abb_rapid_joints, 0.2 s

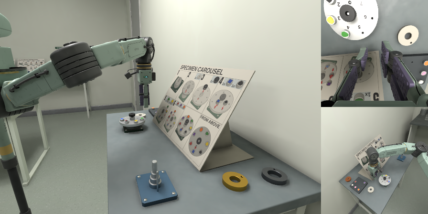R joints 47 108 -79 99 110 -98 59, 710 51 99, -1 0 -100, 6 100 0, 26. Torso joints 568. Base. Camera 548 -728 308, 28 92 -28, 96 -29 -1
MoveAbsJ [46.8,108.0,-78.6,99.3,110.1,-97.9,59.2], vmax, fine, tool0;
g_MoveTo 26.1;
Set_torso [568.3];
Set_base [0.0,0.0,0.0];

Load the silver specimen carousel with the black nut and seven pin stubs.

MoveAbsJ [37.7,108.2,-80.8,92.4,109.0,-98.2,56.9], vmax, fine, tool0;
